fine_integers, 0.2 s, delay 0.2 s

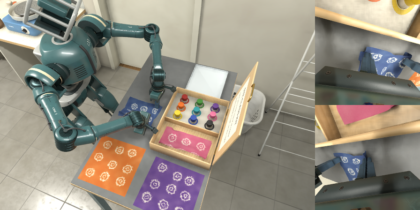R 483 -96 20, -1 43 -90, 2 -90 -43, 2. L 480 48 15, 0 -21 -98, 2 -98 21, 0. Base. Camera 845 -687 1091, -27 55 -79, 92 39 -5
48259,-9628,1988,-26955,-268,66,199,48049,4809,1461,29267,260,11,0,0,0,0

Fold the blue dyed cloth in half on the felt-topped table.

48377,-10676,1964,-26961,-269,87,456,47976,4753,661,29257,260,-74,0,0,0,0
